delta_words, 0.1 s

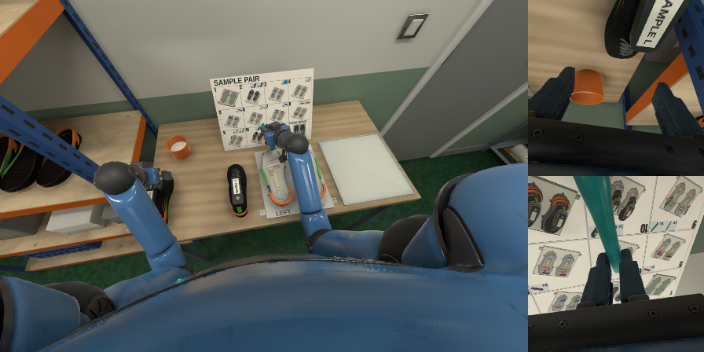R 6 572 554, -44 46 77, -86 3 -51, 15. L -382 558 314, -21 85 48, -97 -13 -20, 94. Base. Head -10 60. Camera 702, 0 87 50, 100 0 0

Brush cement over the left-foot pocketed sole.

R right 17 down 3 near 9 tipnear 1 cw 9 tipright 1 close 14 L right 0 B500500500 E499500
